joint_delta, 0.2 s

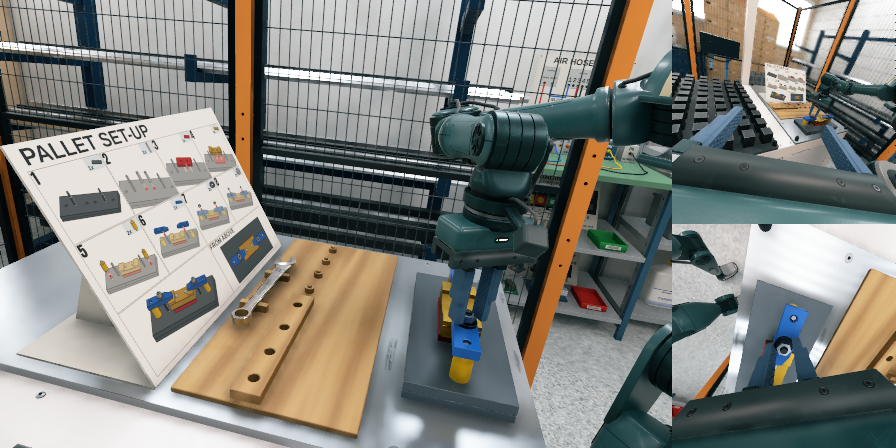R joints 60 58 -65 122 -104 98 -20, 376 -233 98, 0 0 -100, 99 -17 0, 24. L joints 18 35 22 103 -66 89 -47, 438 278 287, 31 -95 -7, -95 -31 3, 110. Torso joints 476. Base. Camera 751 78 376, -46 -81 -37, -88 46 8

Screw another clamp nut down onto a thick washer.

R514501484498505496208500
